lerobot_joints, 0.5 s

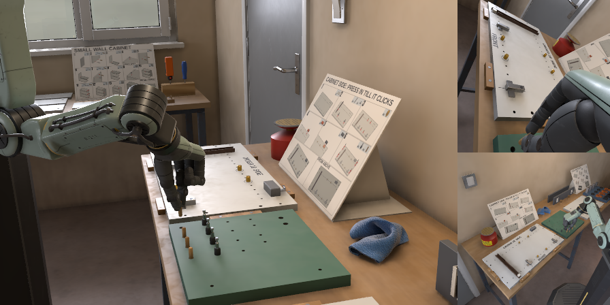R joints -3 -5 112 43 -108 -84, 373 151 62, -2 7 -100, -19 98 7, 0, tips 20 46 148, 22 68 150, 8 53 79, -13 49 70. Torso joints 733. Base. Camera 1021 -616 457, -54 79 -28, 83 55 -4
{"j1.pos": -3.1, "j2.pos": -4.8, "j3.pos": 112.3, "j4.pos": 43.2, "j5.pos": -108.4, "j6.pos": -84.1, "grip.pos": 0, "thumb_x.pos": 19.7, "thumb_y.pos": 46.0, "thumb_z.pos": 148.0, "index_x.pos": 21.7, "index_y.pos": 67.9, "index_z.pos": 149.5, "middle_x.pos": 8.4, "middle_y.pos": 52.6, "middle_z.pos": 78.9, "ring_x.pos": -13.4, "ring_y.pos": 49.3, "ring_z.pos": 70.3, "t1.pos": 732.8, "forward.pos": 0.0, "left.pos": 0.0, "turn_left.pos": 0.0}

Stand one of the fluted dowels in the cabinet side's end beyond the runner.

{"j1.pos": -21.0, "j2.pos": -8.6, "j3.pos": 120.4, "j4.pos": 40.6, "j5.pos": -98.9, "j6.pos": -66.5, "grip.pos": 0, "thumb_x.pos": 20.3, "thumb_y.pos": 54.2, "thumb_z.pos": 145.9, "index_x.pos": 22.5, "index_y.pos": 59.7, "index_z.pos": 147.3, "middle_x.pos": 8.3, "middle_y.pos": 53.7, "middle_z.pos": 75.5, "ring_x.pos": -13.4, "ring_y.pos": 51.5, "ring_z.pos": 67.3, "t1.pos": 732.8, "forward.pos": 0.0, "left.pos": -0.1, "turn_left.pos": 0.0}
